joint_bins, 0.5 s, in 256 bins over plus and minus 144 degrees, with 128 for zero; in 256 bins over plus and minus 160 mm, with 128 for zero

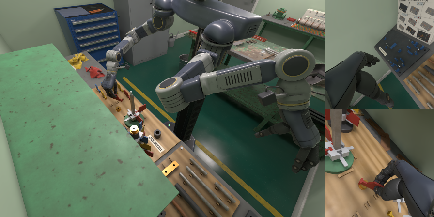R joints 63 55 -101 99 60 -49 2, 457 -130 120, -8 9 -99, 78 63 -1, 0, tips 15 39 124, 24 54 125, 6 54 125, -10 42 57, -22 42 51. L joints 28 86 57 105 -72 -93 -34, 180 619 423, 0 0 -100, 2 -100 0, 96, tips 15 12 123, 21 -106 124, 4 -106 125, -13 -107 122, -28 -104 102. Torso joints 730. Base. Camera 584 617 791, -38 -56 -74, -87 50 7

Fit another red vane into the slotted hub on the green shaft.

105 134 138 112 151 121 100 1 128 128 128 128 128 128 128 128 128 127 129 127 128 128 128 128 128 128 128 128 128 128 255 128 128 128 128 128 128 128 128 128 128 128 128 128 128 128 129 128 128 128
